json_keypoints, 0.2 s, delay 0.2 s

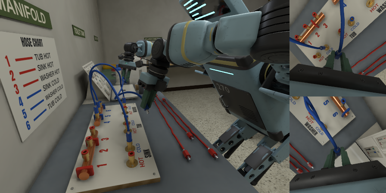R 611 -356 169, 26 14 -95, 87 -47 17, 19. L 557 105 164, 33 -10 -94, -81 -54 -23, 19. Base. Camera 649 643 380, -15 -94 -32, -98 18 -4
{"right": {"points": [579.8, -372.6, 283.8, 594.4, -347.0, 165.8, 628.4, -365.2, 172.6]}, "left": {"points": [517.5, 117.4, 276.7, 541.1, 94.8, 159.5, 572.8, 116.0, 168.4]}, "base": [0.0, 0.0, 0.000]}

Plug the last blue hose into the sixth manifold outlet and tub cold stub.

{"right": {"points": [607.9, -356.9, 272.9, 646.5, -313.0, 167.7, 662.6, -324.9, 170.5]}, "left": {"points": [525.5, 85.8, 257.3, 576.3, 46.6, 155.4, 590.3, 60.7, 159.0]}, "base": [0.0, 0.1, 0.000]}
